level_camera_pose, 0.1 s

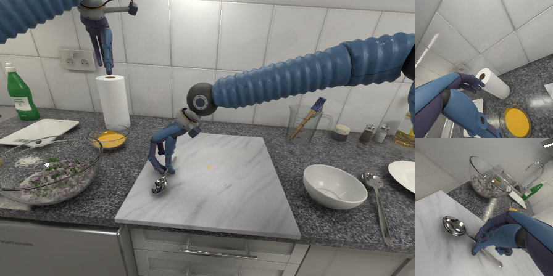R -98 368 473, 2 99 -11, -99 4 14, 11, tips 15 28 144, 24 55 142, 6 54 142, -9 31 71. L -304 116 649, 0 100 0, 41 0 -91, 116, tips 15 27 139, 23 -111 142, 6 -111 142, -10 -112 137. Camera 400, 3 48 88, 100 -6 0
R476592368502599489401504514011t500500500i500500500m500500500r500500500 L424529412500600500541500409116t500500500i500500500m500500500r500500500

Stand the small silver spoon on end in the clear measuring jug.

R476592368502599489401504514001t500505499i500496500m500495500r500500499
